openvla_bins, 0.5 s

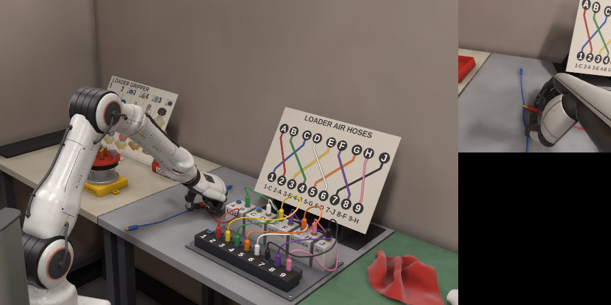R -88 189 1958, -18 74 65, 91 -13 40, 8, tips 25 45 155, 25 87 157, 9 61 105, -14 57 93, -31 55 85. Base. Camera 890, 2 -93 -36

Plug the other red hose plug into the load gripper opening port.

128 127 127 128 128 128 0 128 133 128 129 121 128 128 128 128 128 128 128 128 128 128 128 128 128
